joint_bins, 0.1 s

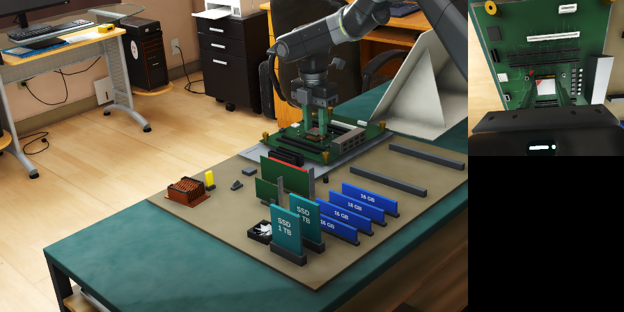R joints 3 58 55 0 67 88, 706 -99 53, 0 0 -100, -100 1 0, 37. Torso joints 475. Base. Camera -230 970 670, 69 -58 -43, -68 -73 -10

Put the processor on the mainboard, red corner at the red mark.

128 129 129 128 127 128 1 128 128 128 128
